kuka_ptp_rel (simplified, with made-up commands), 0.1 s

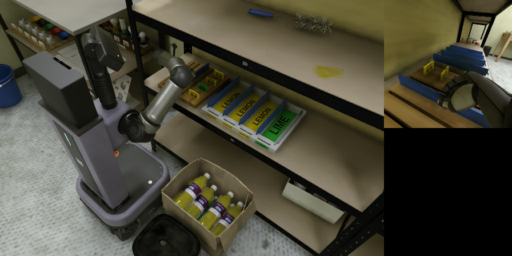R joints 137 18 60 104 87 99 -5, 521 -66 661, 64 -1 -77, 0 -100 1, 15, tips 13 26 105, 17 53 106, 3 53 105, -11 53 102. Torso joints 296. Base. Camera -378 -817 1521, 52 43 -74, 64 -77 0

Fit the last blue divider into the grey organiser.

PTP_REL {A1 -0.07, A2 0.11, A3 0.03, A4 -0.04, A5 0.09, A6 -0.11, A7 -0.05}
GRIP(14.6)
